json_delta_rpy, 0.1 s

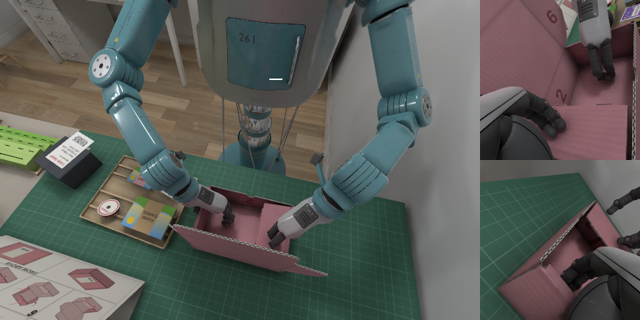R 518 -74 21, 15 -7 -99, 5 100 -7, 59, tips 15 10 124, 21 83 125, 4 84 125. L 541 125 89, -2 2 -100, -67 74 3, 59, tips 15 -9 124, 22 -84 125, 4 -83 124. Base. Camera 688 27 630, -51 -7 -86, -16 99 1

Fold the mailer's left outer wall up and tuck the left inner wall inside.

{"right": {"grip": 0.65}, "left": {"position": {"x": 0.2, "y": -0.4, "z": -3.8}, "rotation": {"roll": 1.1, "pitch": 0.0, "yaw": -2.1}, "grip": 0.63}}
